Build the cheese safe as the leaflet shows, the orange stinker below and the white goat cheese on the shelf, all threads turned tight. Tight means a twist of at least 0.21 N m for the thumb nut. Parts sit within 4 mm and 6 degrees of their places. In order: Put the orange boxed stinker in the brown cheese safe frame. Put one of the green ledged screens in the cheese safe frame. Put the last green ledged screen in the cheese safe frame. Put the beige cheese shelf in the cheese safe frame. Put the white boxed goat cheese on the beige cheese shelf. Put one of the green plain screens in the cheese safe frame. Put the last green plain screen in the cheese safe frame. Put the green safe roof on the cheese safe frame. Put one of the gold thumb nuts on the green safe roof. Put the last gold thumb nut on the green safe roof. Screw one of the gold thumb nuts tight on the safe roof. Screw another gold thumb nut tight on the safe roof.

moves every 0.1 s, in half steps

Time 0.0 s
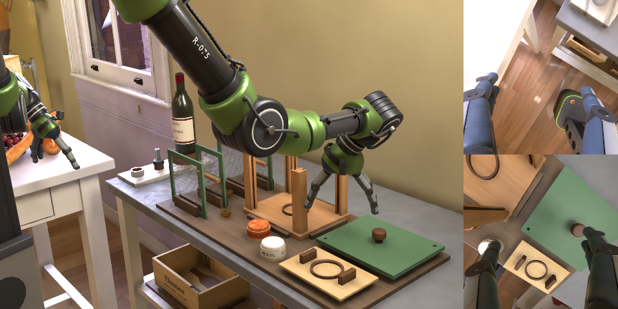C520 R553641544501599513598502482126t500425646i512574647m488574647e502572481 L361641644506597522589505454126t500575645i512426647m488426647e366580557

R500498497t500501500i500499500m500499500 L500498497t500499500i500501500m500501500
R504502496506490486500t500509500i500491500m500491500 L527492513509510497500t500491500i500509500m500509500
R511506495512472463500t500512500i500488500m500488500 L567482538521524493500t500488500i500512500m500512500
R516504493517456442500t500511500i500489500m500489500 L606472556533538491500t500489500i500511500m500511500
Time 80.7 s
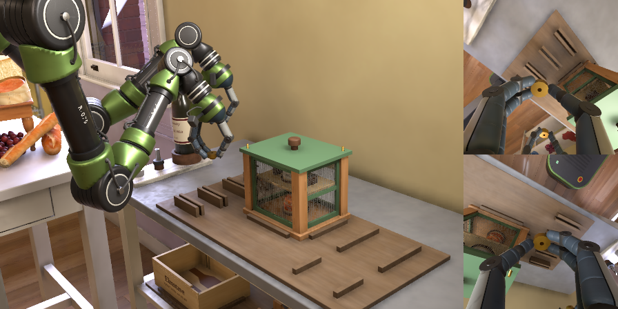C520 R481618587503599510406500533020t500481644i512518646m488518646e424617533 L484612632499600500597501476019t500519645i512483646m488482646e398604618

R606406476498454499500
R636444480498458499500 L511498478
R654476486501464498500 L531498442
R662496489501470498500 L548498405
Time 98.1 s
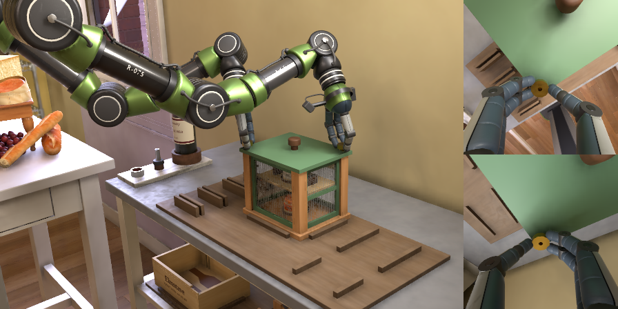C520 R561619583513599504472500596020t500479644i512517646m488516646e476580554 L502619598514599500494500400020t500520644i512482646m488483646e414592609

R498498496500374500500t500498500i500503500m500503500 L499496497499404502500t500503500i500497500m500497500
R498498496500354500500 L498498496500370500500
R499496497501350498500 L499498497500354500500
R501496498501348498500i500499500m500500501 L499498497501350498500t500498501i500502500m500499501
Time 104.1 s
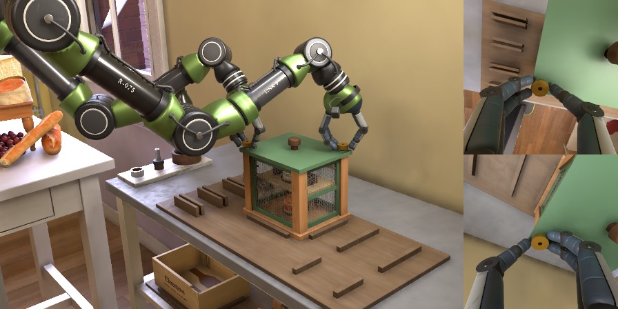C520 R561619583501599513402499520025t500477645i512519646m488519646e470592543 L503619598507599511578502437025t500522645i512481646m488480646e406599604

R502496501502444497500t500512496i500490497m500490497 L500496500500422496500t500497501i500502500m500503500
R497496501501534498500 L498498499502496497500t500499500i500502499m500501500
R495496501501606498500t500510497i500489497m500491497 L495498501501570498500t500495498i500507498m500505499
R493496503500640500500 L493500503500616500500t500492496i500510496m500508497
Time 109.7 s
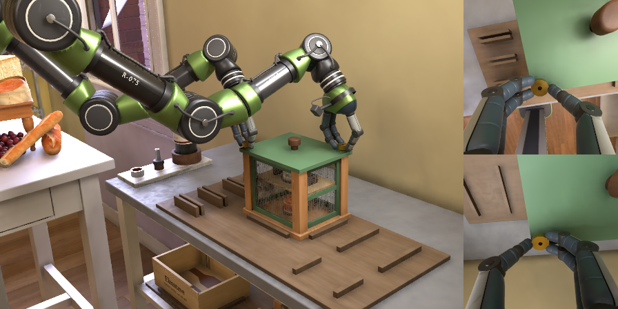C520 R561619583511599509446498584019t500479644i512515645m488515645e473585551 L502619598513599505528501404019t500519644i512482646m488483646e410596608

R496496500496560500500t500503499i500498499m500498499 L497496501497580501500t500498499i500502499m500502499
R497496498496468500500t500499500i500501500m500501500 L498496499497506501500t500501500i500499500m500499500
R497498498499394502500t500498500i500502500m500502500 L498498499500432500500t500503500i500498500m500498500
R498496496500362500500t500498500i500503500m500503500 L498498496500384500500t500503500i500497500m500497500
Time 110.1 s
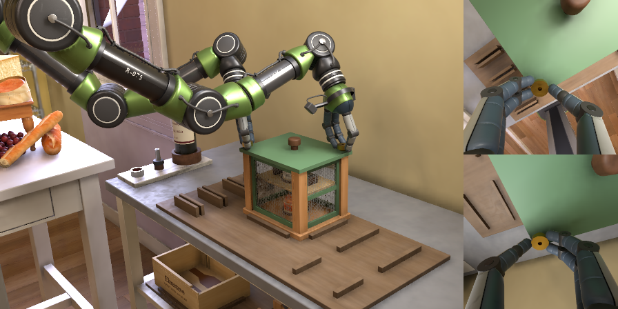C520 R561619584511599507451499587022t500477645i512517646m488516646e474584552 L502619598514599501507501400022t500521644i512481646m488482646e412593609

R498496496501352498500 L498498496500360500500
R499496497499348497500t500499501i500502501m500502501 L499498497498350499500t500498501i500502500m500502501
R501498498502348497500t500504499i500498500m500497500 L501498498499348497500t500498501
R503498499502356497500t500509498i500494499m500493499 L503498499502356497500t500497501
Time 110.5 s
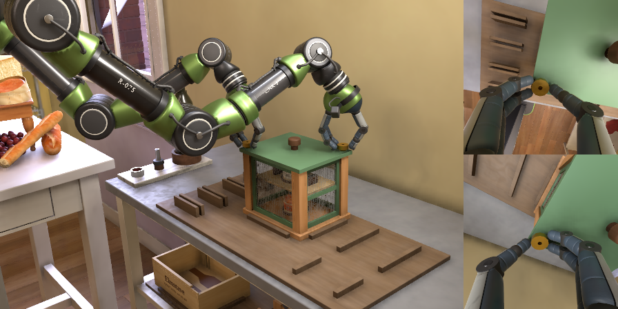C520 R561619583501599513402499520025t500476645i512519646m488518646e470592544 L502619598507599511578501437023t500521645i512481646m488481647e406599604

R502498501502396497500t500513496i500490497m500490497 L503496499502396497500t500499500i500501500m500501500
L500496500t500495498i500504499m500504498
Rt500510497i500490497m500490497 Lt500491496i500507498m500508497
L496498500501494498500m500508497
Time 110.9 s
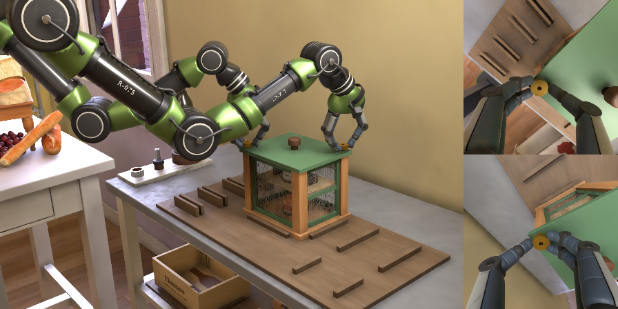C520 R561619583497599513403500475019t500480644i512517646m488516646e471593540 L503619598503599513597500478020t500519644i512481646m488482646e405599600

Lt500491497i500509497m500509497
R497496501 Lt500495499i500506498m500506498
Lt500494499
R497496501502524501500 L496498500500514500500t500494498i500507498m500506498
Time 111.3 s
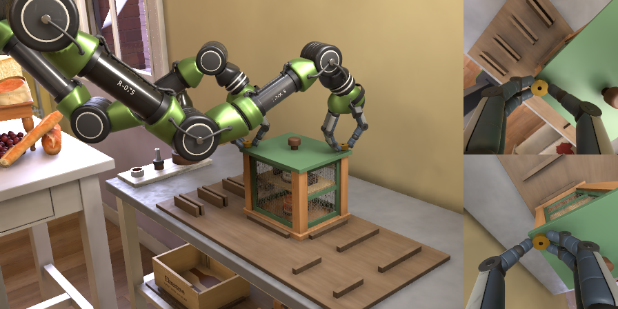C520 R561619583497599513403500475019t500480644i512517646m488515646e471593540 L503619598503599514598500478020t500519645i512482646m488482646e405600600

R497496501500570500500 L496498500500538500500t500492498m500507498
R495496501500612500500t500509497i500492497m500491497 L495498501500572500500t500492497i500508498
R495496501500640500500i500492498 L493498503500608500500
R497496501498650499500t500508497i500493498m500492497 L493498503500634500500t500495499i500505499m500504499
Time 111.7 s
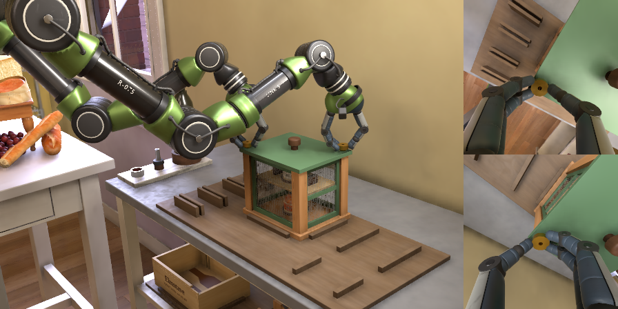C520 R561619583502599514403499524019t500480644i512516646m488515646e470593543 L503619598507599512585501447019t500519645i512482646m488483646e405600602

R497496501498654499500 L495498504498646499500t500495498i500505498
R496496502497656498500 L495498504497652501500t500494498m500505499
R496496502497656498500 L495498504497652501500t500493498i500506498
Rt500504499i500497499m500496499 L496498502497614501500t500496499i500503499m500503499
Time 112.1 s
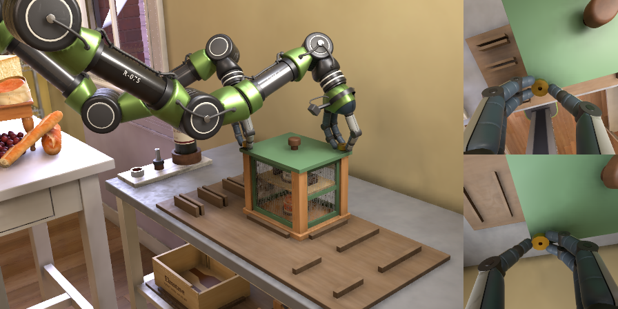C520 R561619583512599508456498590019t500479644i512516646m488515646e474583552 L502619598514599504517501401019t500519645i512482646m488483646e411595608

R498496499497514498500t500501500i500501500m500501500 L497498501497544501500t500500501i500500501m500500499
R499496497498426499500t500499500i500502500m500502500 L498498499497464501500t500502500i500498500m500499500
R498496496498374499500t500498500i500503500m500504500 L498498499500404500500t500503500i500497500m500497500
R498496496498356499500t500498500i500503500 L498498499500368500500t500503500i500496500m500497500
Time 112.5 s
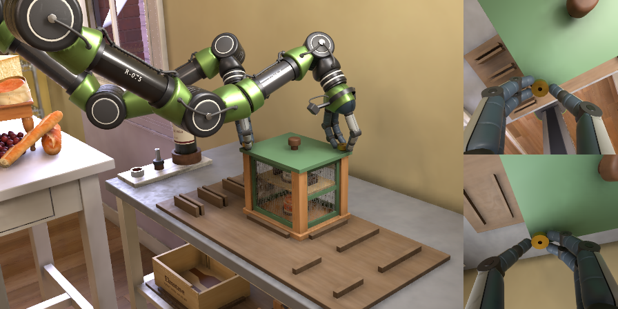C520 R562619584510599509443499582023t500477645i512519646m488516646e473585551 L503619598513599503515500401024t500521645i512481647m488481647e411594608

R498496496499350497500 L498498499500354500500
R499498497501348498500t500503501i500498501m500500501 L499498497501348498500t500499500i500502500m500502500
R501498498501348498500 L501498498501348498500t500493498i500507498m500506498
R503498499502400497500t500504500m500499500 L501498498500388496500t500499500i500501500m500501500
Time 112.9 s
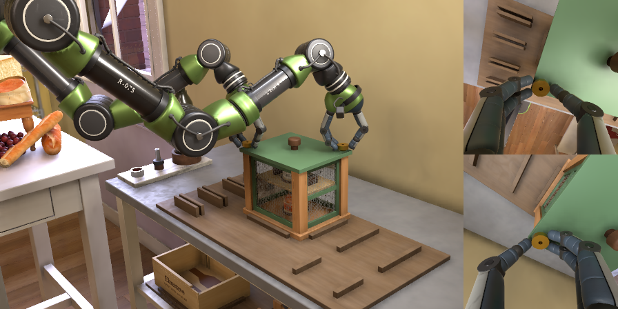C520 R561619583500599513400498510024t500478646i512519647m488518647e470592543 L502619598506599512584502446024t500522645i512481646m488481646e406599603

R501498498502490497500t500502499i500499499m500498499 L500498500500458496500t500495499i500503499m500503499
R496498500501576498500t500505498i500495498m500495498 L496498502501536498500t500491497i500506498m500505498
R492498502500626500500t500508497i500492497m500491497 L493498503501596498500i500508497m500507498
R493496503498646499500 L493498503500630500500t500494498i500507498m500505499
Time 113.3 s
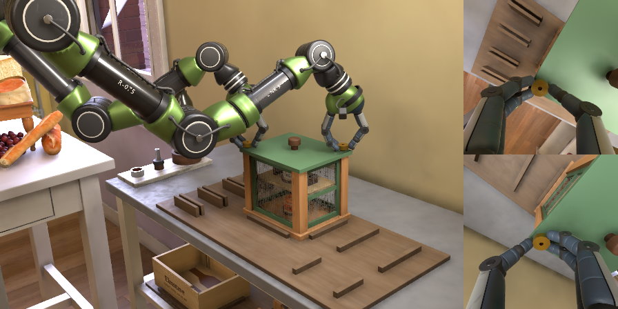C520 R561619583502599514403499525020t500480645i512517646m488517646e470592544 L503619598506599512585501447020t500519645i512482646m488483645e405600603

R495496501498652499500t500509497 L493498503498646499500t500492497i500507498m500505499
R495496501497654498500t500510497i500493498m500492498 L495496504498652499500t500490497i500508498m500506499
R495496504497656498500m500493498 L495496504498654499500t500489496i500509497m500507498
R495494501497604498500t500505499i500497499m500496499 L496496502497616498500t500494498i500504499m500503499
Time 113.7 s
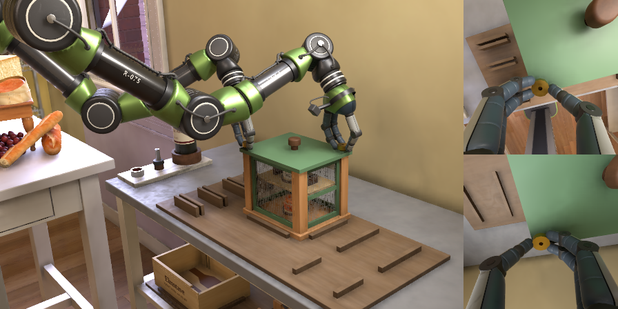C520 R561619583512599507456499590019t500480645i512517646m488516646e474583552 L502619598513599504518502402019t500519644i512483646m488484646e411595608

R497494501497514498500t500499500i500501500m500501500 L497496501496546500500t500501500i500499500m500499500
R498496499498426499500t500499500i500502500m500502500 L498496499497466501500t500502500i500498500m500498500
R498496499500376500500t500498500i500503500m500504500 L499498497500406500500t500503500i500497500m500497500
R498496496500356500500t500498500i500503500m500504500 L498498496500370500500
